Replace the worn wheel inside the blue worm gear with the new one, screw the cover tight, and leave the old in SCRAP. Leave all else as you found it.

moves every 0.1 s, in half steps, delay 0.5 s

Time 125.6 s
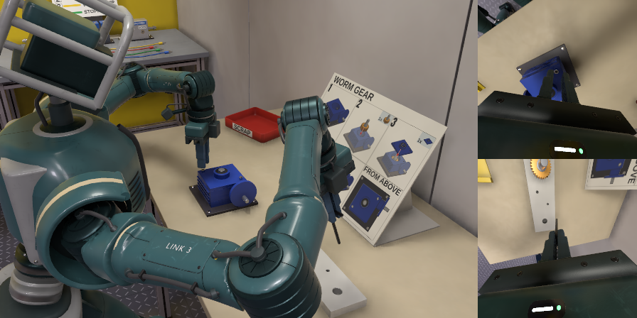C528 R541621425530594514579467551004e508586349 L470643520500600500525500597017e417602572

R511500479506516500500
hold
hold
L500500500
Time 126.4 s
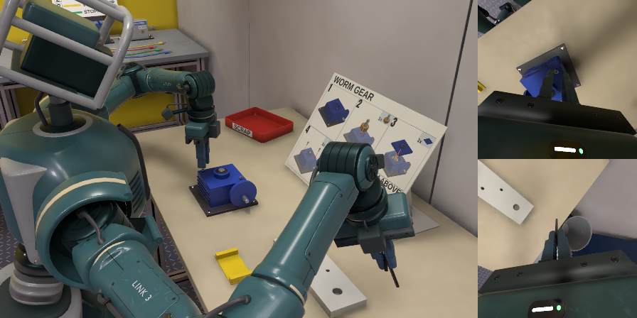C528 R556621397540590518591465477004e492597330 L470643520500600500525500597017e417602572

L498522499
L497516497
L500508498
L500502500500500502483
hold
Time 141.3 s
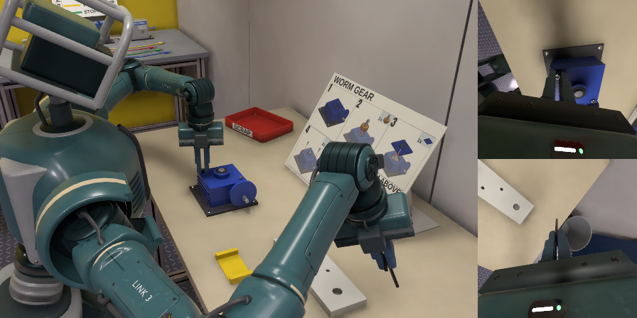C528 R555621397539590518591465478004e492597330 L469647519500600499600500509009e416599572

L500498502500508500510
L500500502500550500508
L498502500500596500500
L500502500500618500500
L500500500500620500500
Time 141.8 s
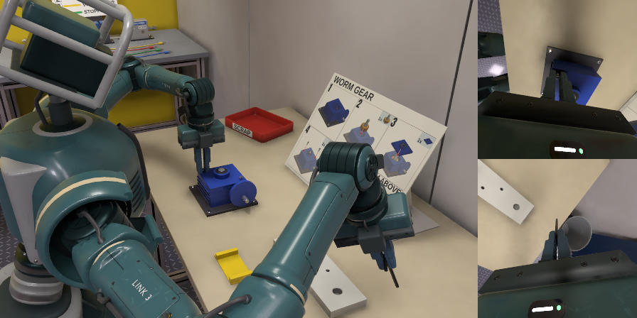C528 R555621397539590518591465478004e492597330 L470647519500600500592500540009e416598572

L500500500500622502500e504500499
L500500500498622500500
L500500500498620500500
L498500500500622500500
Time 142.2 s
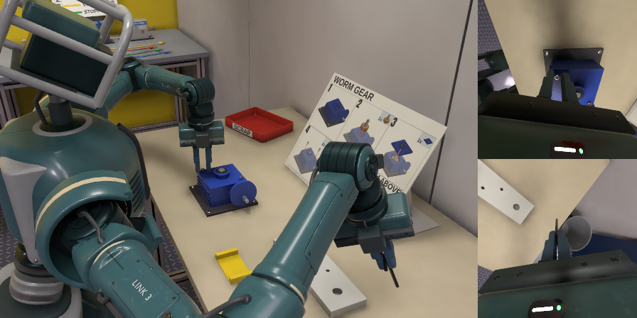C528 R555621397539590518591465478004e492597330 L470647520500600500600500506017e416599572

L500500498500624500500
L500500498498622500500e498498500
L500500500498622500500
L500500500498620500500
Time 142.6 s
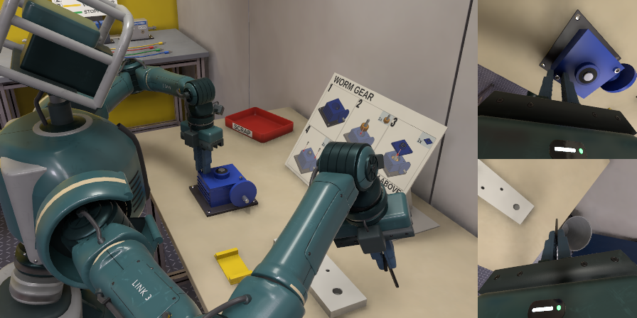C528 R555621397539590518591465478004e492597330 L470647520500600500567500426017e416600572

L500500500500622500500
L500500500500622500500
L500500500500622500500
L500500500498622500500e498500500
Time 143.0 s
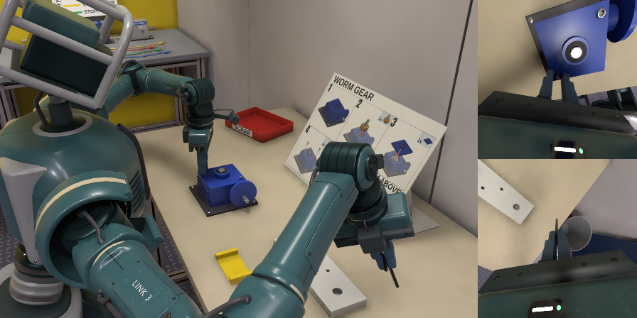C528 R555621397539590518591465478004e492597330 L469647519500600500484500401017e416601572

L500500500498624500500
L500500500498620500500
L500500500500620500500
L500500500500622500500e502502500
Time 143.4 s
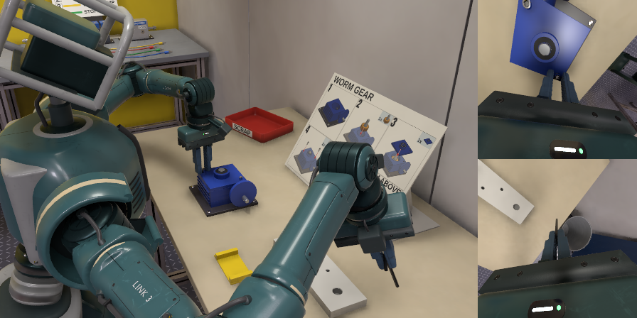C528 R555621397539590518591465478004e493597330 L469647520500600500413500451017e417602572

L500500500500622500500
L500500500500622500500
L500500500498622500500
L500500500499614502483e502502501
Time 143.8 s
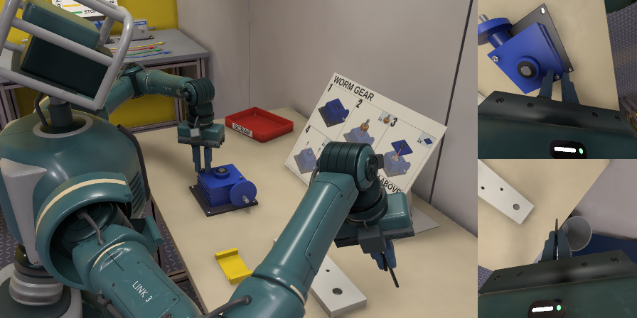C528 R555621397539590518591465478004e493597330 L469647519500600500404500527017e416603572

L500500500500572502500
L500500500502528500500
hold
L500500500500492500500
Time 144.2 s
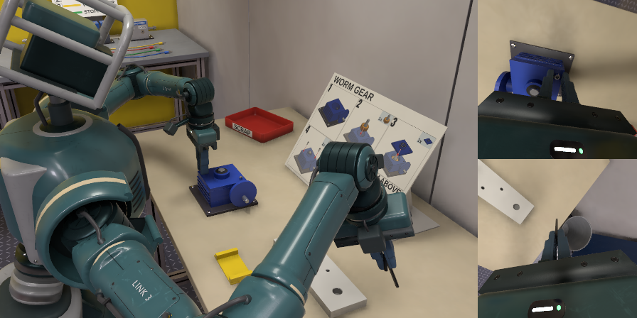C528 R555621397539590517591465478004e492597330 L469647520501600500471500596017e417604572

L500500500500450500500
L500500500500404500500
L500500500500382500500e498494500
L500500500502380500500
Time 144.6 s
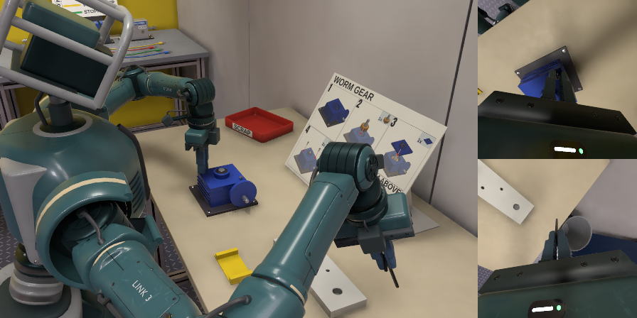C528 R555621397539590518591465478004e492597330 L469647519500600500525500597009e417604572

L500500502502376500500
Re500500502 L500500502502378500500e498494500
L500500502502380500500
L500500502502380500500
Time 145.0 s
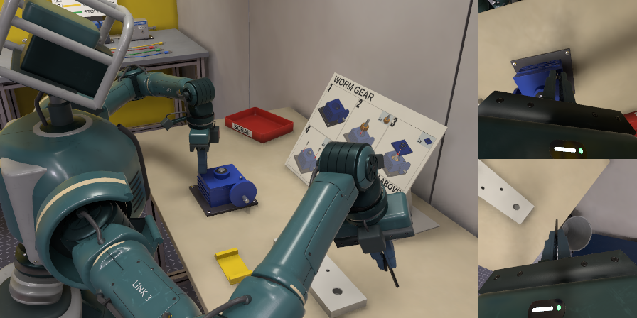C528 R555621397539590518591465478004e492597330 L469647519500600500490500599009e417604572

L500500500502376500500
L500500500502378500500e498490500
L500500502502378500500
L500500502502378500500
